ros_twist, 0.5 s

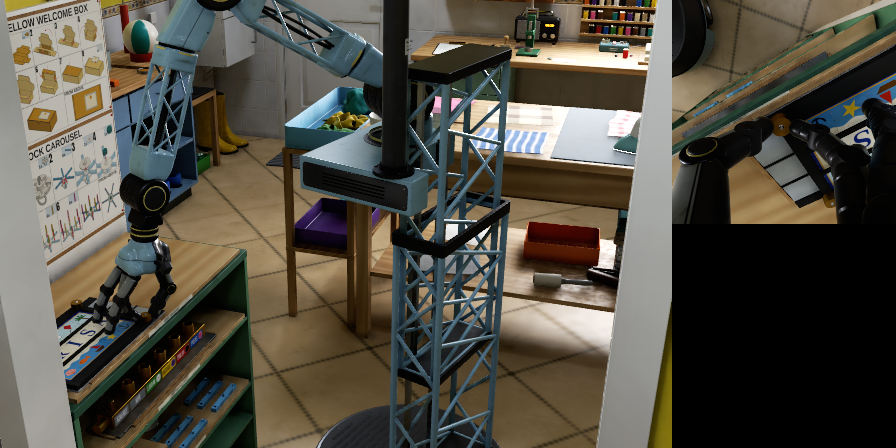R 365 561 49, 3 11 -99, 25 96 11, 17, tips 0 -24 175, 30 95 176, 0 16 177, -30 95 176. Base. Camera -979 1643 978, 55 -74 -40, -80 -59 -1

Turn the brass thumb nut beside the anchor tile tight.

twist: {linear: {x: -0.001, y: 0.000, z: 0.001}, angular: {x: 0.00, y: 0.00, z: -0.35}}
gripper: {position: 0.002}
thumb: {thumb_x: 0.000, thumb_y: 0.000, thumb_z: 0.000}
index: {index_x: 0.000, index_y: 0.000, index_z: 0.000}
middle: {middle_x: 0.000, middle_y: 0.000, middle_z: 0.000}
ring: {ring_x: 0.000, ring_y: 0.000, ring_z: 0.000}
cmd_vel: {linear: {x: 0.000, y: 0.000}, angular: {z: 0.000}}
